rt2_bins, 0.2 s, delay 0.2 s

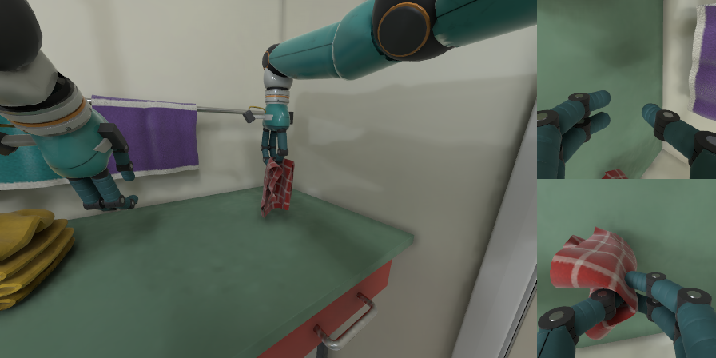R 660 -154 1010, 7 2 -100, 98 21 7, 0, tips 0 -6 143, 12 7 145, -12 7 145. L 547 141 1001, 71 2 -70, 70 3 71, 29, tips 0 23 145, 12 -23 147, -12 -23 147. Base. Head -14 14. Camera 199 -23 1088, 94 -24 -24, -24 -97 0

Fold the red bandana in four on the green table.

0 128 128 128 128 128 128 255 128 128 128 128 128 128 128 128 128 128 128 128 128 128 128 195 128 128 128 128 128 128 128 128 128 128 128 128 128 128
